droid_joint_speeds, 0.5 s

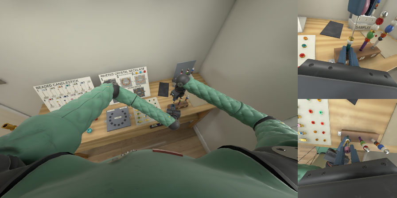R joints 29 49 -49 122 54 -98 25, 583 -241 172, 0 0 -100, 53 -85 0, 18. L joints 61 1 -123 98 -15 -93 -63, 576 -239 70, 92 -20 -33, -21 -98 0, 10. Torso joints 899. Base. Camera 134 -8 847, 56 -2 -83, -4 -100 0

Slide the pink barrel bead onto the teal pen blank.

[-0.04, -0.01, -0.03, -0.05, -0.06, 0.07, -0.03, 0.87, 0.00, 0.00, 0.00, 0.00, 0.00, 0.00, 0.00, 1.00, 0.000, 0.000, 0.000, 0.000]
